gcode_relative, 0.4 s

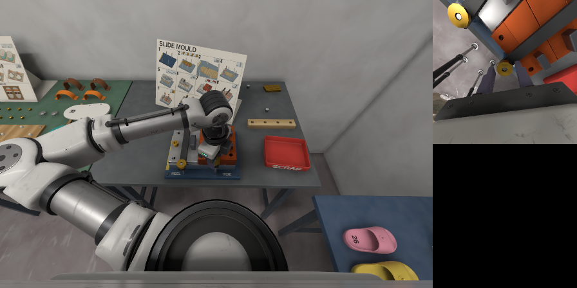R 537 4 109, 1 0 -100, 87 -49 0, 43. Base. Head 0 54. Camera 243 0 604, 58 0 -81, 0 -100 0

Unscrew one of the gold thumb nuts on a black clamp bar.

G91 G1 X-0.3 Y0.3 Z-0.8 A-0.1 B0.2 C-48.8 S42.7
